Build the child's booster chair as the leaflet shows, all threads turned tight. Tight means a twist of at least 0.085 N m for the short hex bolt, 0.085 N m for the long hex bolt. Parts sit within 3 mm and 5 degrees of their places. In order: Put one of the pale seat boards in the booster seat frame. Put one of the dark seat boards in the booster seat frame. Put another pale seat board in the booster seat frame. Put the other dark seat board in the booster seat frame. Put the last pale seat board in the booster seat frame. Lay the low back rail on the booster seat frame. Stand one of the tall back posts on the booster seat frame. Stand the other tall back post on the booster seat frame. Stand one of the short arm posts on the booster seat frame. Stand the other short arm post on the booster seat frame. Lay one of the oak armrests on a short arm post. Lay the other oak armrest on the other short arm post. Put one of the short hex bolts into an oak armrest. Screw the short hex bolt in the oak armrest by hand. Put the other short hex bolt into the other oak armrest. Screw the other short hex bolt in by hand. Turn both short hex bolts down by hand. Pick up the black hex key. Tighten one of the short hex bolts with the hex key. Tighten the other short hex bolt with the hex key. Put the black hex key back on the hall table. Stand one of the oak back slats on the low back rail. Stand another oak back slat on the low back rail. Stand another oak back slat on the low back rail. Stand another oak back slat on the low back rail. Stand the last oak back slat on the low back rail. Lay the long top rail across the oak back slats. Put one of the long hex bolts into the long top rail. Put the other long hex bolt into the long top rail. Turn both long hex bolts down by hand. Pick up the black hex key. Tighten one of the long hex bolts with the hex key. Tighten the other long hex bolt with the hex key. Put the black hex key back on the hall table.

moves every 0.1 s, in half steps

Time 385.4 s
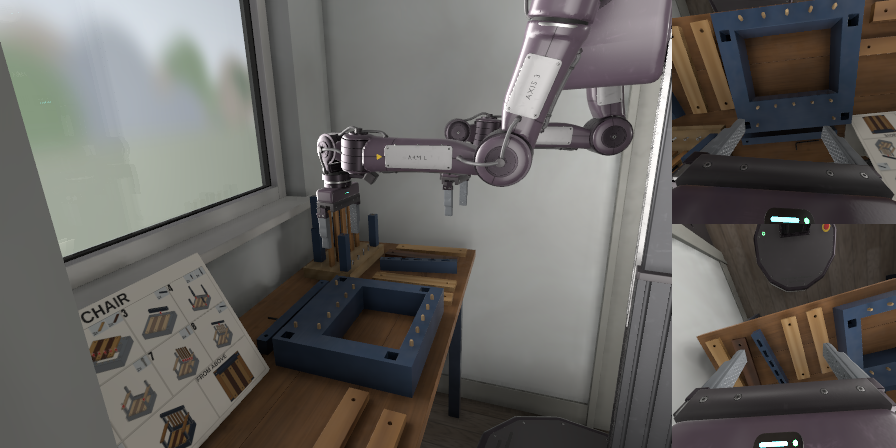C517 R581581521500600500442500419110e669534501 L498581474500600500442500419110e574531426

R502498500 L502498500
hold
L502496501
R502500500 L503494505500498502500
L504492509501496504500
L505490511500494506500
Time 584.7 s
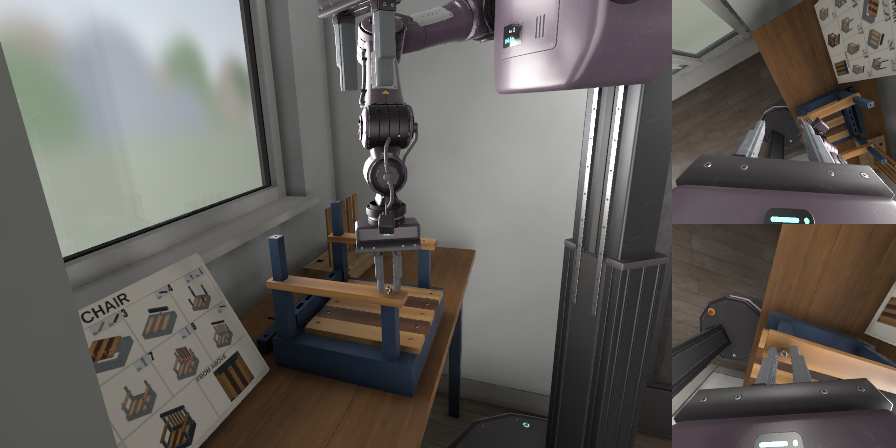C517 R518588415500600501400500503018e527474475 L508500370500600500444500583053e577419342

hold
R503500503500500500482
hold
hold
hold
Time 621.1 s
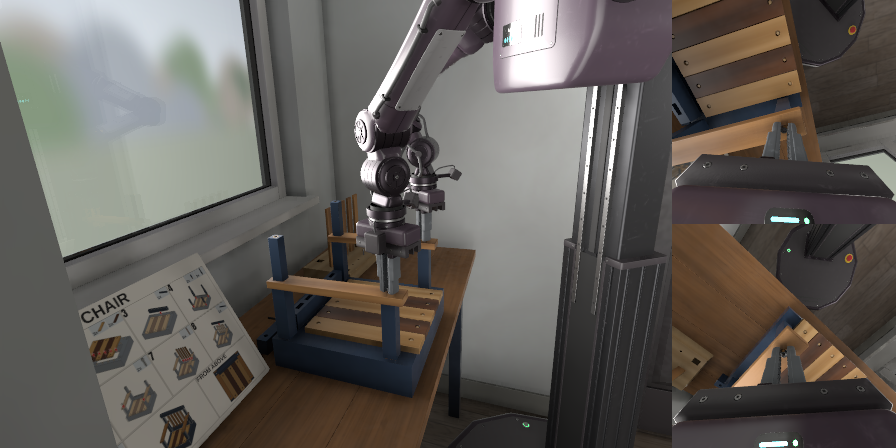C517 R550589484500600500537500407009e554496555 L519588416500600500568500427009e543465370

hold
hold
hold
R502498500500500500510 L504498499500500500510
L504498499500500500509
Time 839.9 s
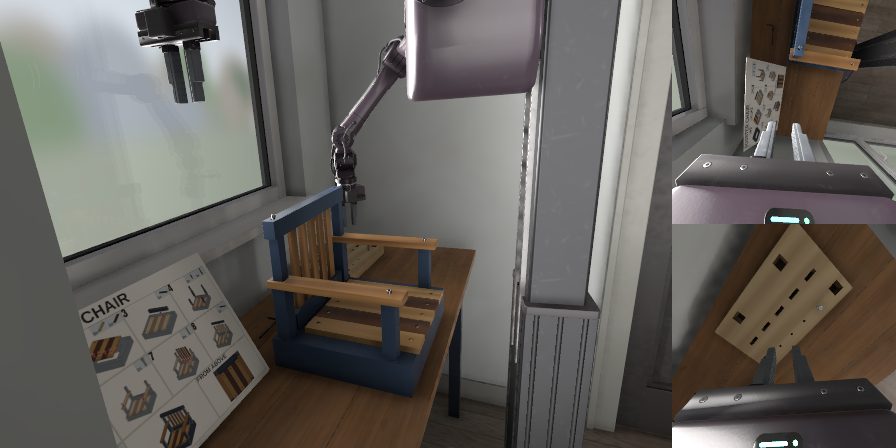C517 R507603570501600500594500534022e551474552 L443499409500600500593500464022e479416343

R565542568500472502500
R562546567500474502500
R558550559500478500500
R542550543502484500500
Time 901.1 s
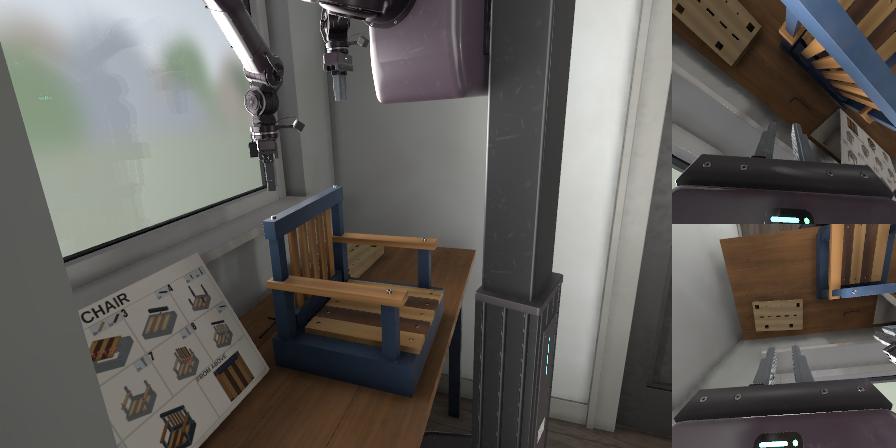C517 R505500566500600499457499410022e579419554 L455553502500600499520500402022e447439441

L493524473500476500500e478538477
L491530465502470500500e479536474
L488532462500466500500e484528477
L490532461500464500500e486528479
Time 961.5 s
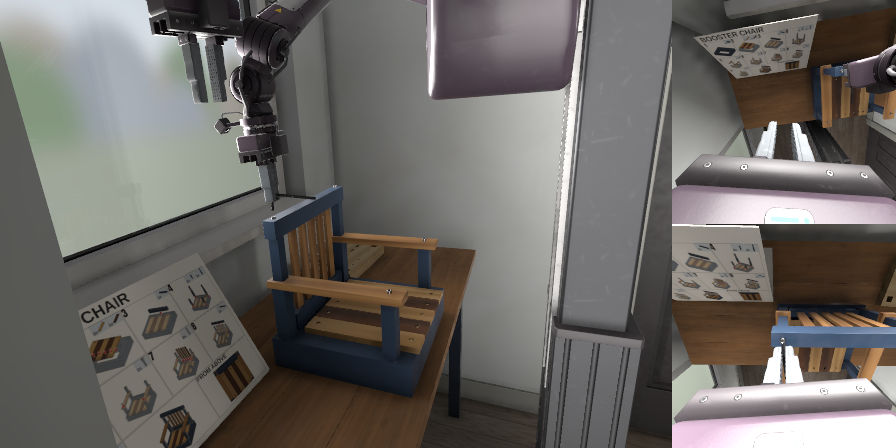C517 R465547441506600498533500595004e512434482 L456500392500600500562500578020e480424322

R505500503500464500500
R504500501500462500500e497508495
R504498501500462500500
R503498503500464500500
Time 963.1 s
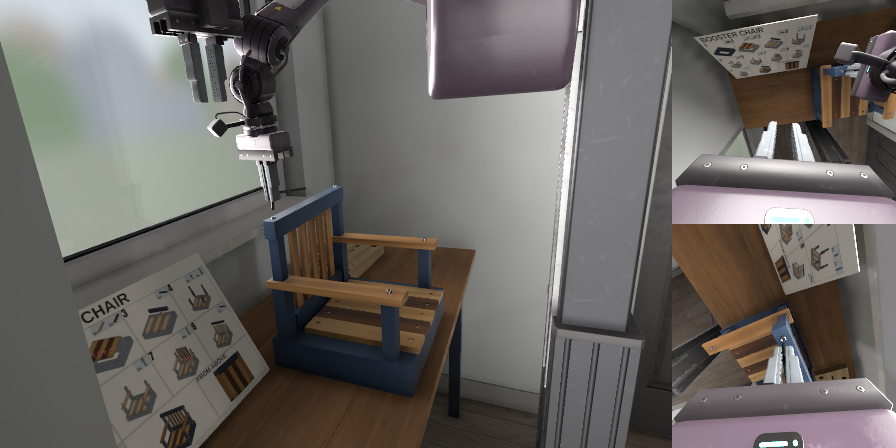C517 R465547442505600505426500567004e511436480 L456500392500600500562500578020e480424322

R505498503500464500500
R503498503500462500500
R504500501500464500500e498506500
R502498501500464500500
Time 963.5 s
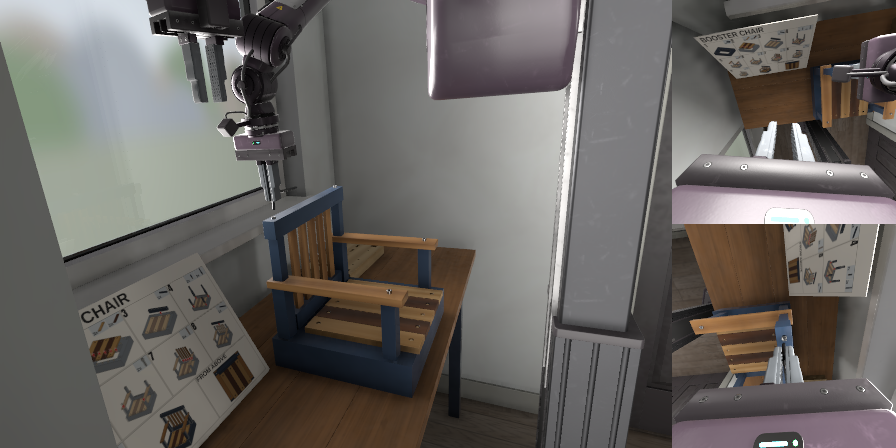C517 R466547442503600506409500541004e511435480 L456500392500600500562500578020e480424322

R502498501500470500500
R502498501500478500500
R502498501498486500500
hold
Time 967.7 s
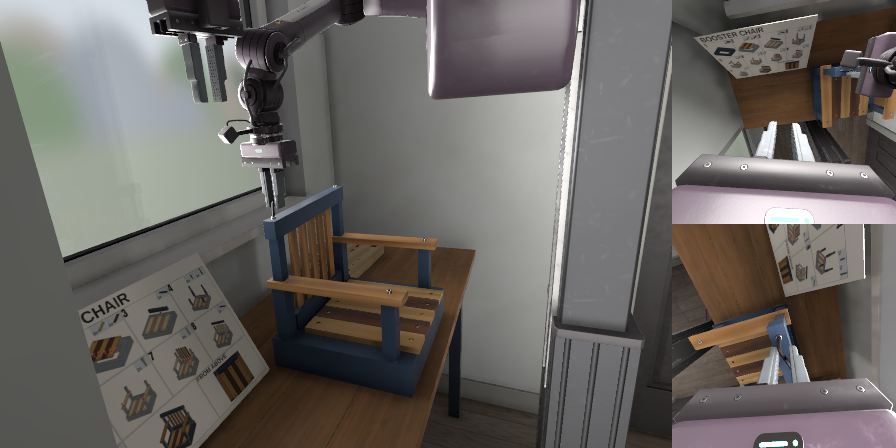C517 R466551445501600501420500560015e511448491 L456500392500600500562500578020e480424322

R507498504497518503500
R509500502498526500497
R508500500500534500509
R508500498500538500500
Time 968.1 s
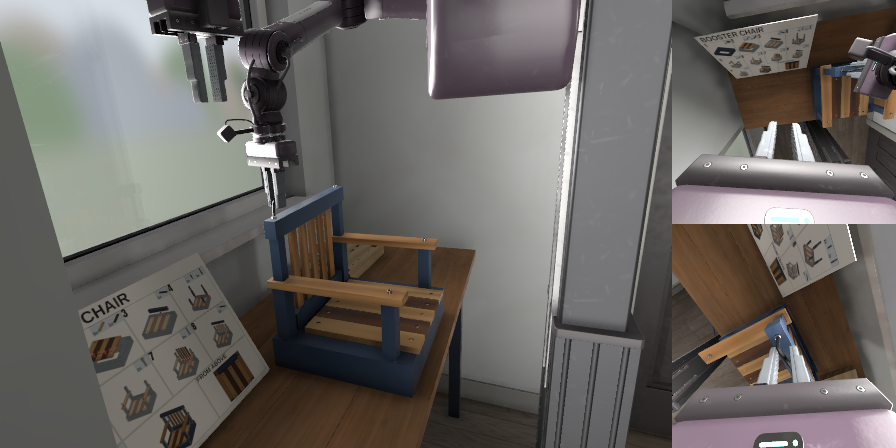C517 R467551445500600500434500575014e512449494 L456500392500600500562500578020e480424322

R508500498500538500500
R506500500500538500500
R506498500500536500500
R508498498500536500500
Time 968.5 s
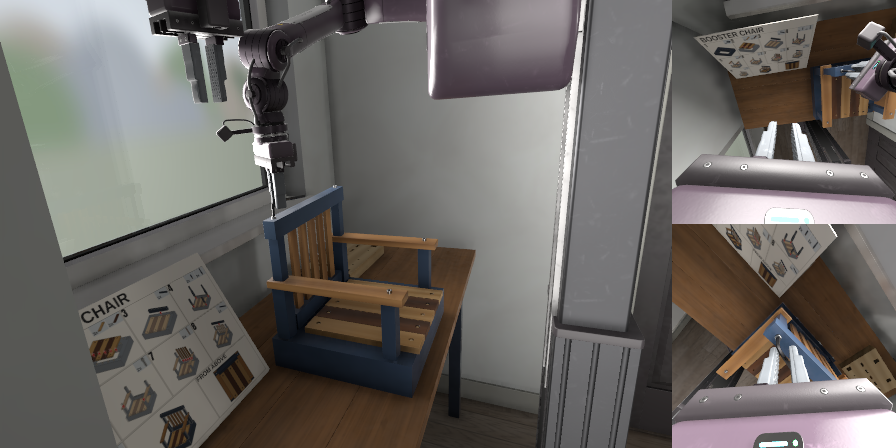C517 R468551444500600500458500591015e512452495 L456500392500600500562500578020e480424322

R508498498500538500500
R508498498500538500500
R508500498500536500500
R507500496500536500500e498504499
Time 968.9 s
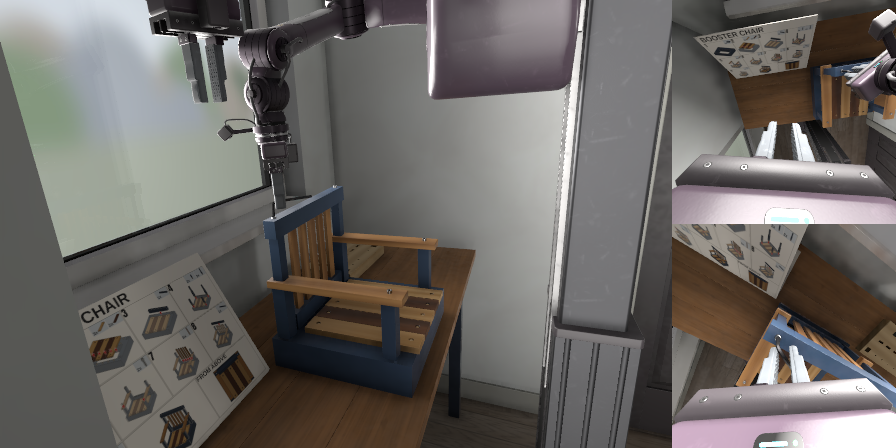C517 R469551443501600500486500599015e512454496 L456500392500600500562500578020e480424322

R508500498500538500500e499488494
R506500499500538500500e496492493
R506498499500534500500
R504498499500528500500
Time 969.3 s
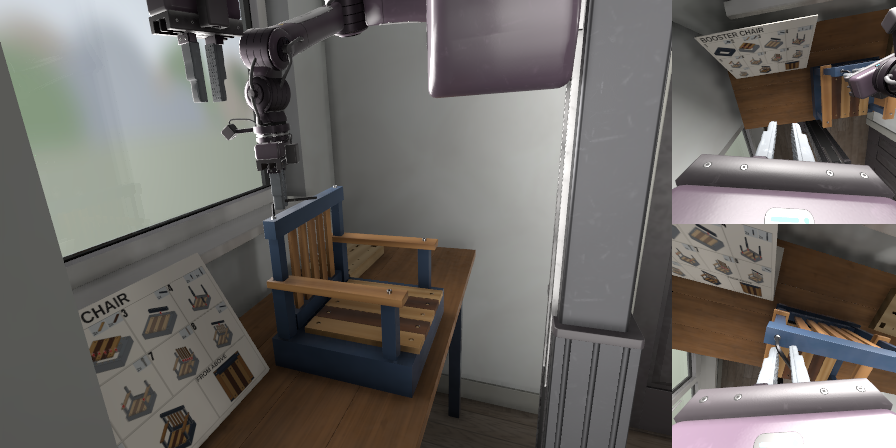C517 R469551442501600500512500599016e512453495 L456500392500600500562500578020e480424322

R504500501500524500500
R504500501500524502500
R506500500500524502497e498490492
R506500500500524500505
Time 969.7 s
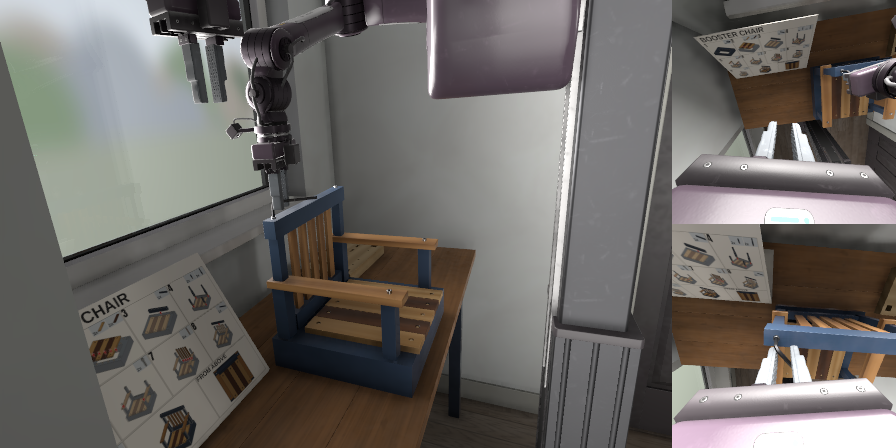C517 R469551442500600500529500596018e512453495 L456500392500600500562500578020e480424322

R504500501500526500500
R504500501500528500500
R504500501500528500500
R504500501500528500504
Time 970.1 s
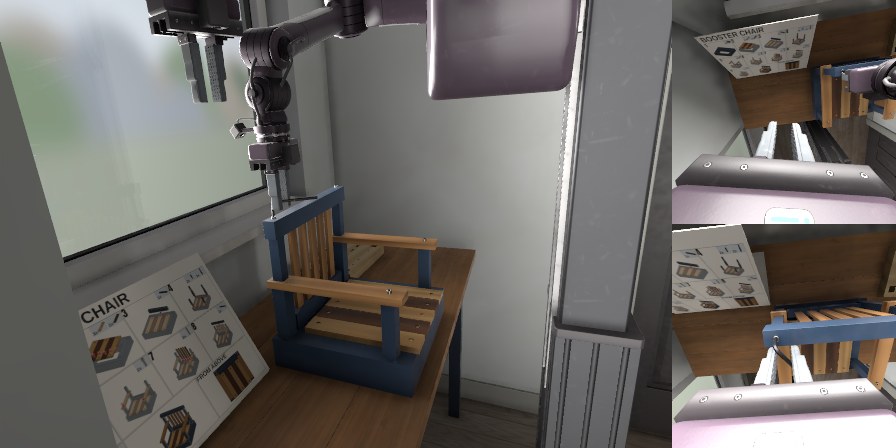C517 R469551441501600500544500590020e512454495 L456500392500600500562500578020e480424322

R504500501500526500500
R505500503500522500500
R505500503500518500504
R505500503500516500500e497496495
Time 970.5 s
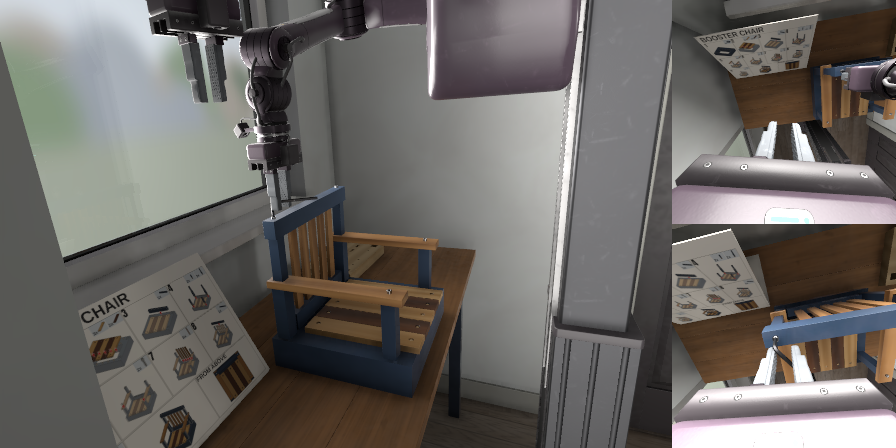C517 R469551441500600499551500586021e512455496 L456500392500600500562500578020e480424322

R505500503502516500500
R505500503502518500500
R505500503500516500504e499498496
hold
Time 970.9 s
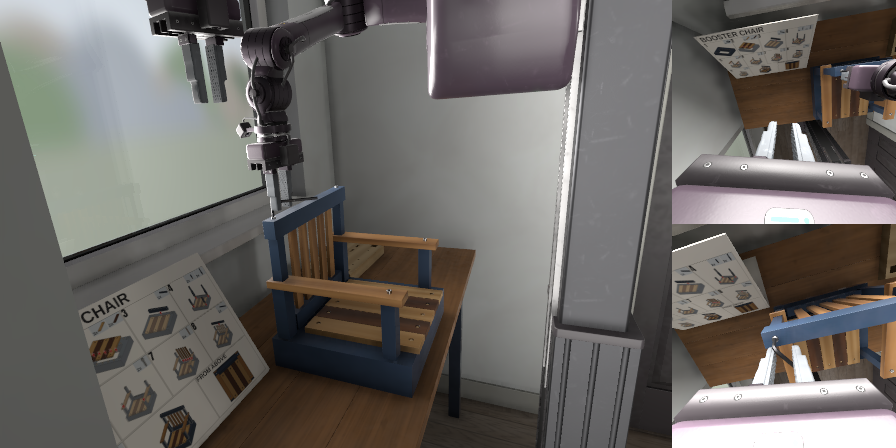C517 R469551441500600499556501583023e512453495 L456500392500600500562500578020e480424322

R503500503502510500504
R503500503502508500500
hold
hold
hold
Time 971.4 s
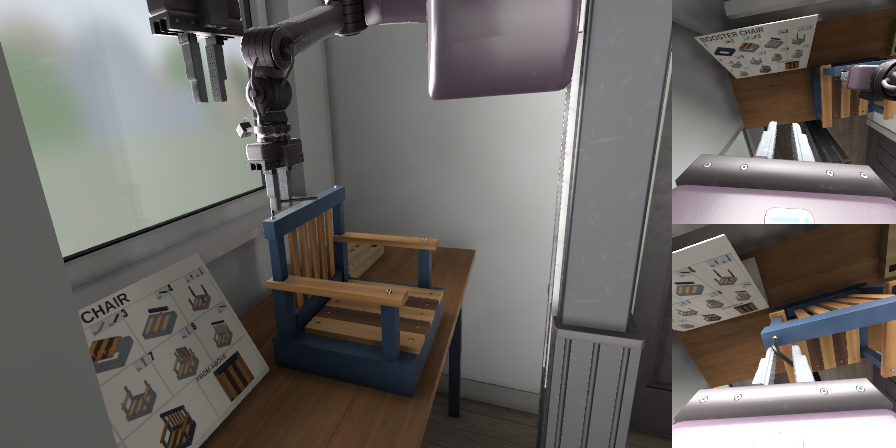C517 R469551441500600500557500582023e512453495 L456500392500600500562500578020e480424322

R503500505500492500510
R501500506500478500504
R500498500500472500500
R502498500500470500500
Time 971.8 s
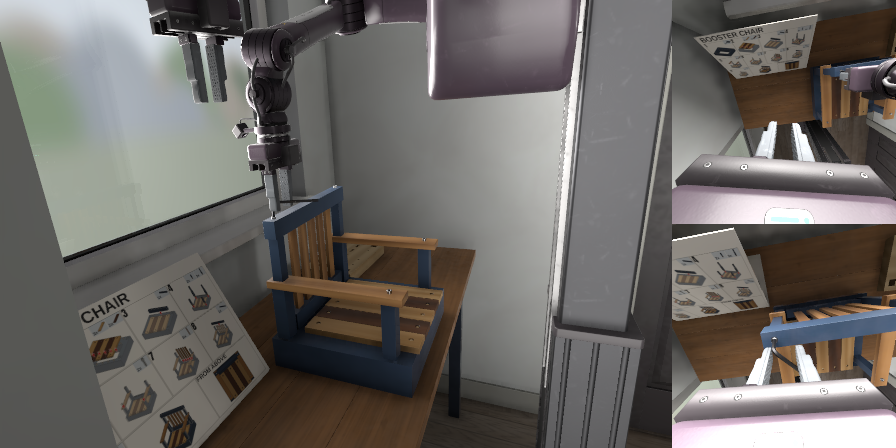C517 R469552442500600500547500588033e512452494 L456500392500600500562500578020e480424322

R502498500500468500500
R502498500500466500500
R500498500500466500500
R500498500500468500500
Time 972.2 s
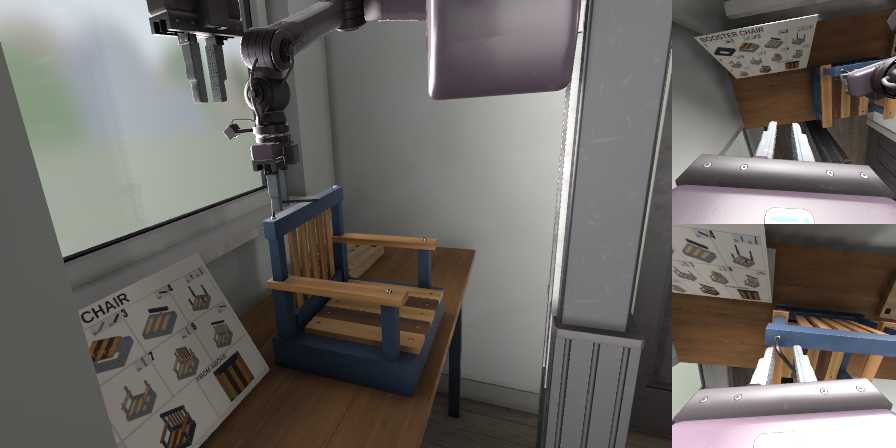C517 R469551442500600500524500597027e512450493 L456500392500600500562500578020e480424322

R498498500500468500500
R498500500500468500500
R498500499500468500500
R498498499500468500500
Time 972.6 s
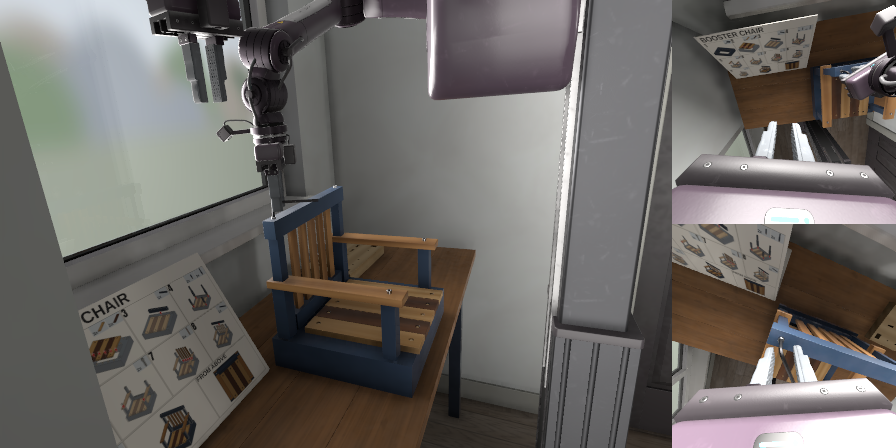C517 R468552441501600501499499600027e511449491 L456500392500600500562500578020e480424322

R496498499498468500500
R496498499498470500500
R500498502500482500500
hold
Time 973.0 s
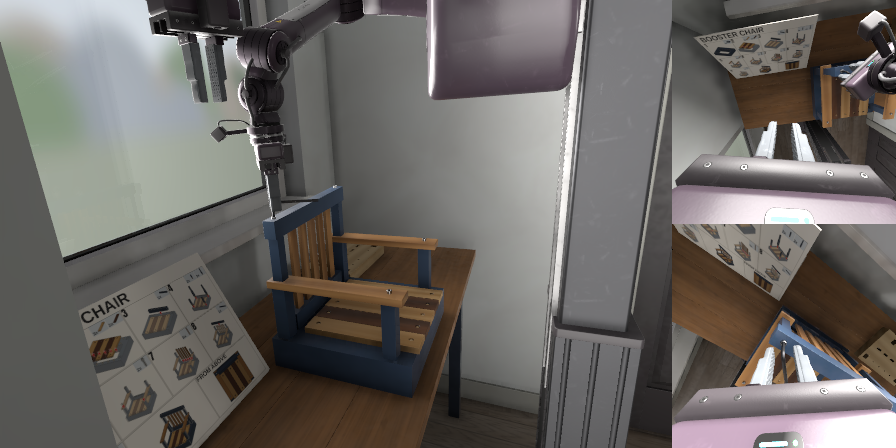C517 R466551441501600500476500597027e511447490 L456500392500600500562500578020e480424322

hold
hold
R504498499500500502473
hold
hold
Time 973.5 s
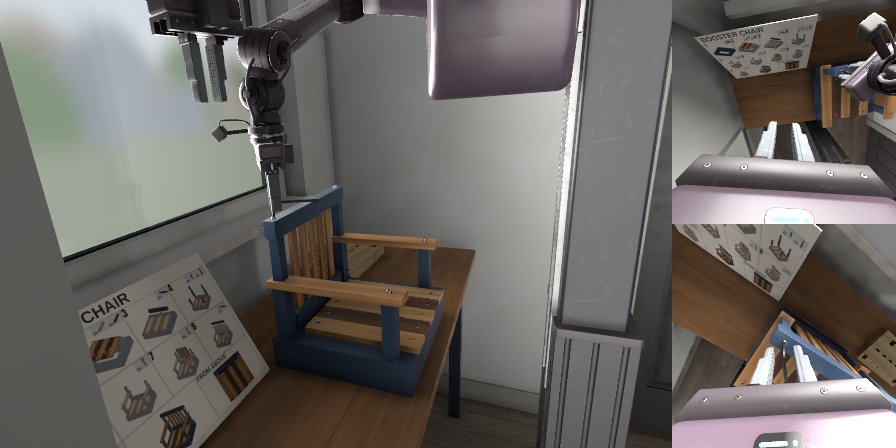C517 R466551441500600501475500597027e511447490 L456500392500600500562500578020e480424322

hold
hold
hold
hold
R502500501
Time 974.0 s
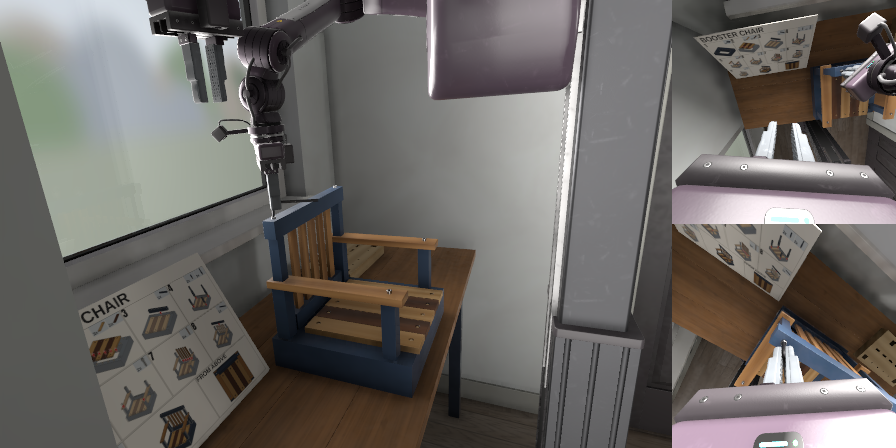C517 R466551441500600500475500597004e511447490 L456500392500600500562500578020e480424322

R502500501501498496500
R502498501501494489500
R500496502501498489500
R502494501503508495500
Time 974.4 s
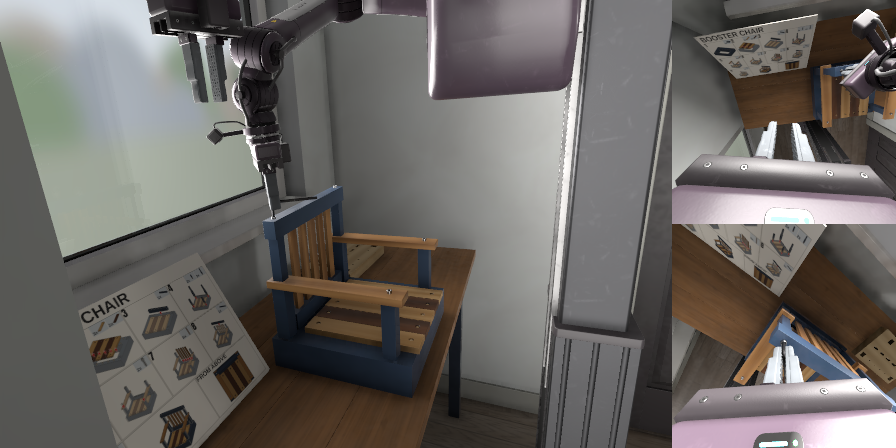C517 R466551441506600501474500596004e510447487 L456500392500600500562500578020e480424322

R504492501
R504490501500498500500
R502488501
R502486501
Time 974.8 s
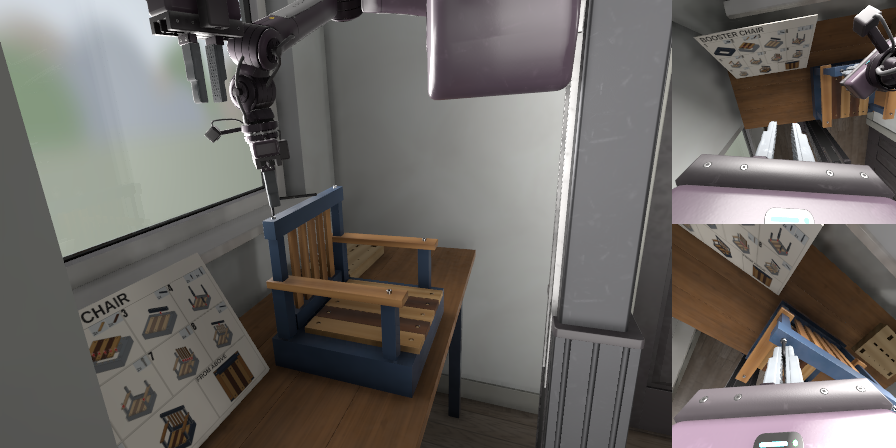C517 R466549441507600502475500597004e510446486 L456500392500600500562500578020e480424322

R502488501
hold
R504498501
hold
hold
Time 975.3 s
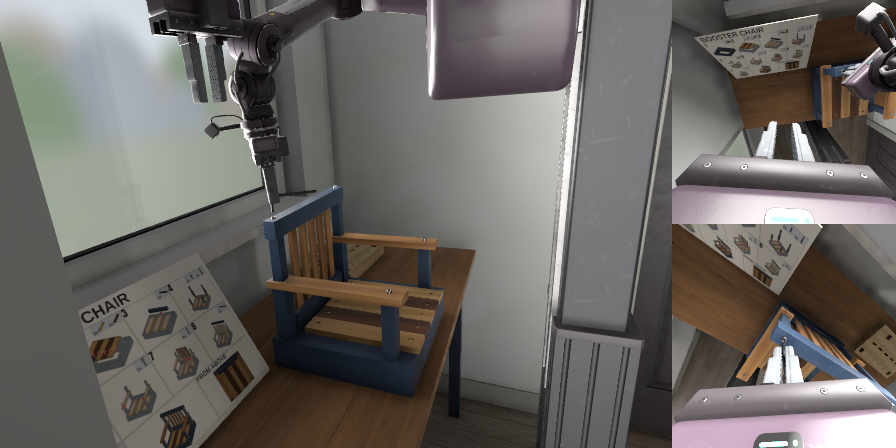C517 R466548441507600502475500597004e510446486 L456500392500600500562500578020e480424322

R505478505
R510458514e511468512
R521462542500496500500
R534478570500490500500
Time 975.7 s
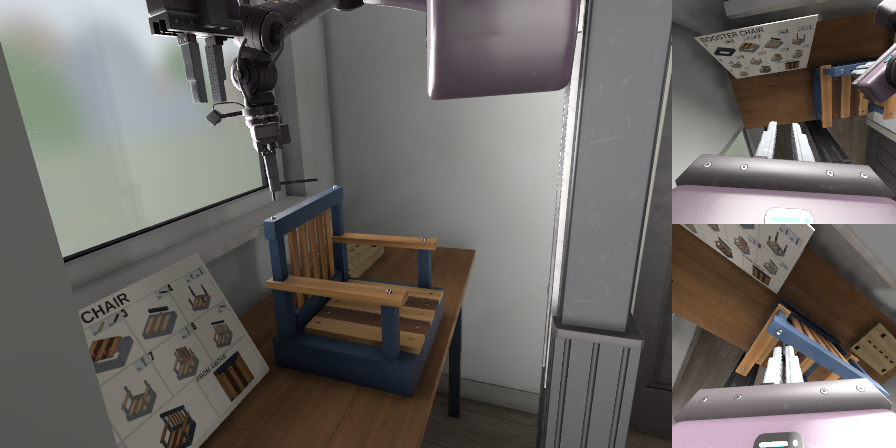C517 R468542445506600502474499597004e513440491 L456500392500600500562500578020e480424322

R543490588498488500500
R545494594500488500500
R545496596500488500500
R544496592500488498500
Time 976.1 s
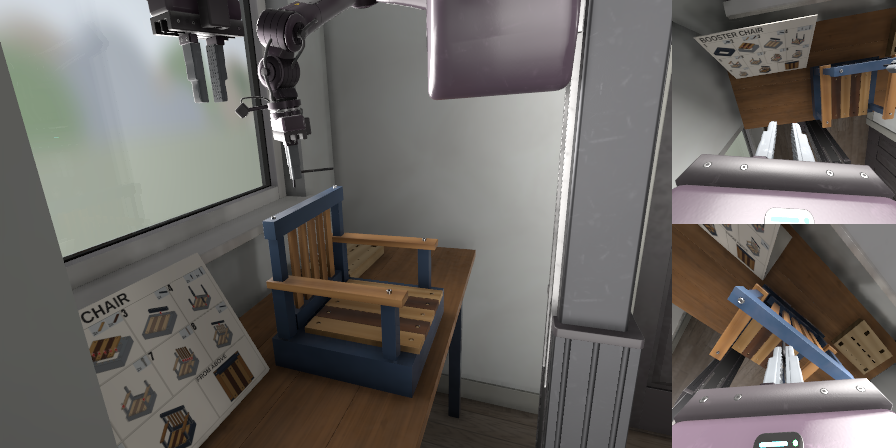C517 R477540465506600502465500594004e523436507 L456500393500600500562500578020e480424322

R544496590500488498500
R544496592502488500500e557486552
R545498594502488500500
R545496594500488500500e563508552
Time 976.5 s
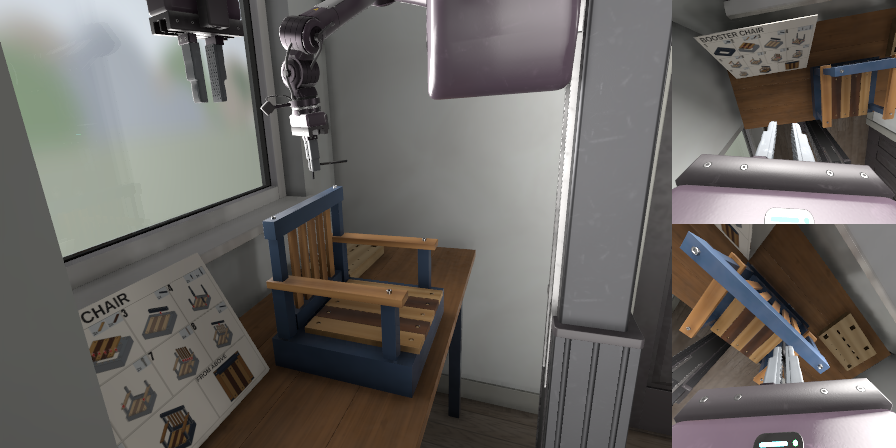C517 R486540485506600503456500590004e537434519 L456500392500600500562500578020e480424322

R545496594500488500500e567514551
R544500592500488500500e564512541
R537512579502488500500e553524536
R530524560502492500500e536534528
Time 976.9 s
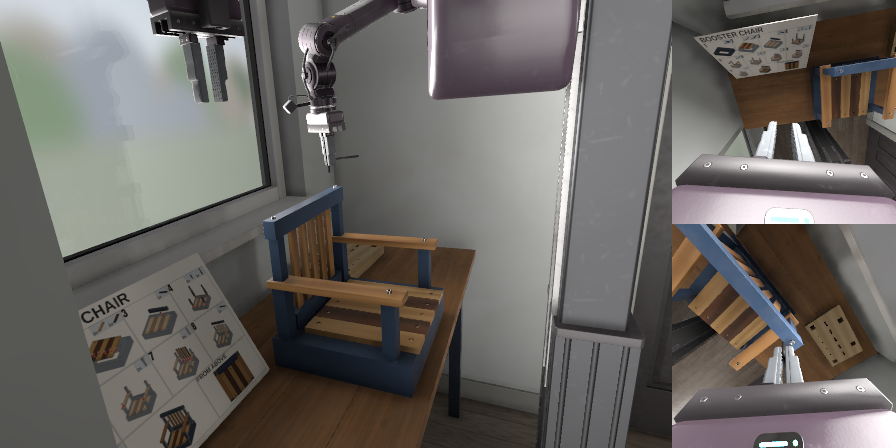C517 R494540503505600503449500586004e552438530 L457500392500600500562500578020e480424322

R517534535502496500500e512528514
R505534511e495526505
R501520498
hold
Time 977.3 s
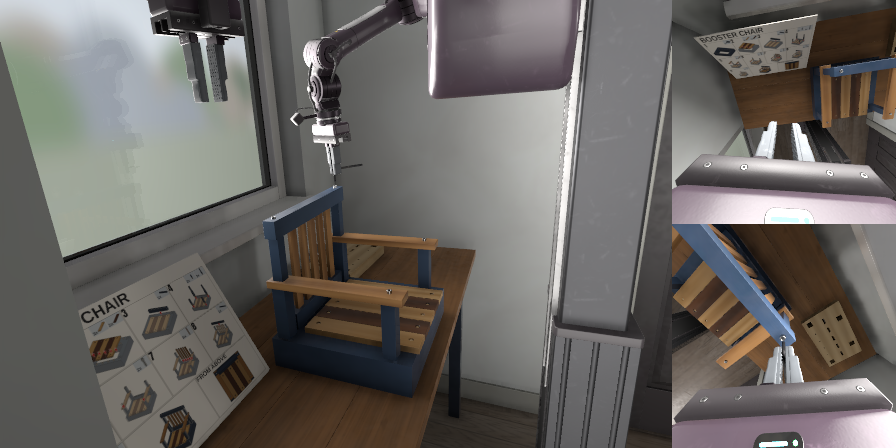C517 R498547510506600504446500584004e554443532 L457500393500600500562500578020e480424322

hold
hold
hold
hold
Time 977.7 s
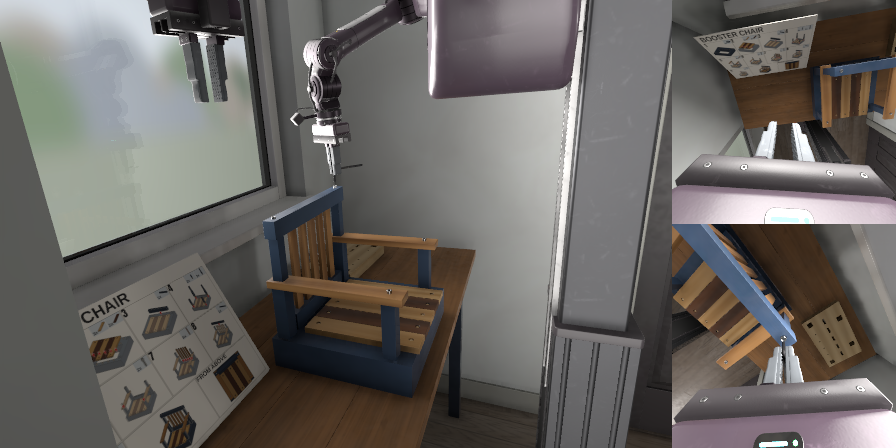C517 R497547509506600504446500584004e554443532 L457500392500600500562500578020e480424322

hold
hold
hold
R501506498500500500504
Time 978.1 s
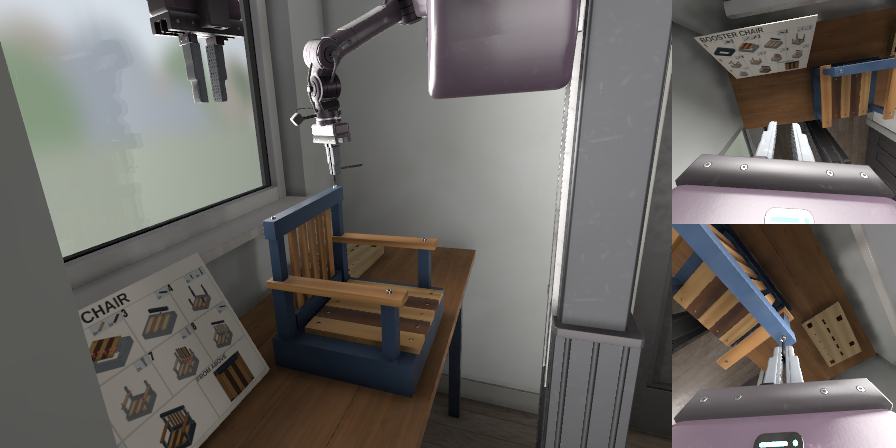C517 R497547510506600504446500584004e554443532 L456500392500600500562500578020e480424322

R501514498
R502514500500502500500
R502510500
R502506500
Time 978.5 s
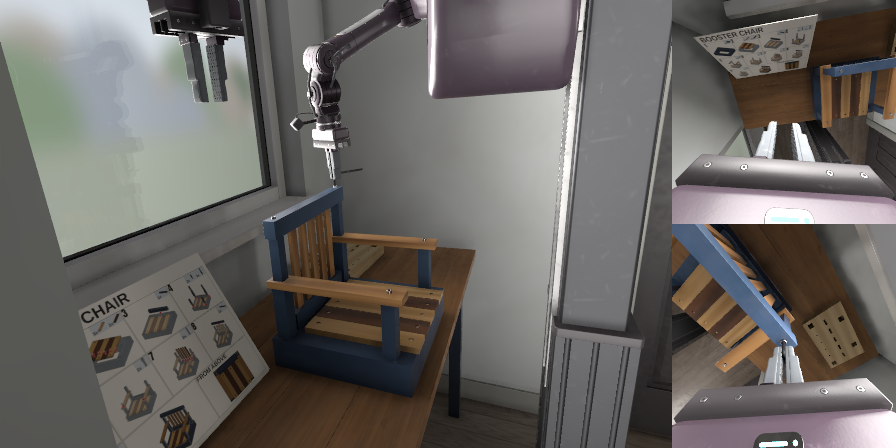C517 R497551509506600504447500585004e553444532 L456500392500600500562500578020e480424322

R502506500500500500500
hold
hold
hold
R504502499500516500500
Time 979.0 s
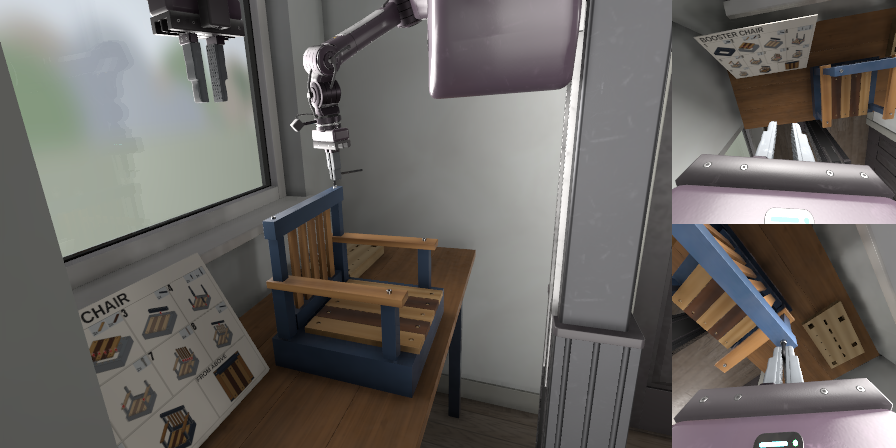C517 R497551509506600504447500585005e552445532 L457500392500600500562500578020e480424322

R503502497500532500500
R503502497500538500500
R504502499500538500500
R504502499500538500500
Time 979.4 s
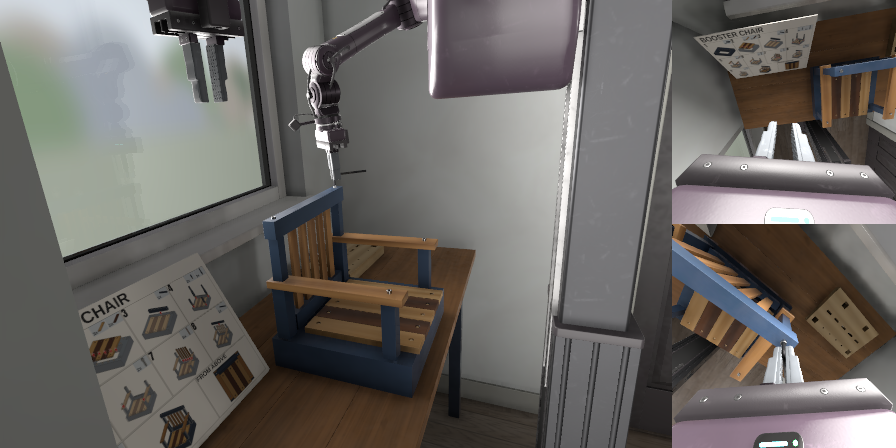C517 R497551509507600502471500596005e553446532 L457500392500600500562500578020e480424322

R503502497500538500500
R503502497500538500500
R503502497500536500500
R502502500500524500500
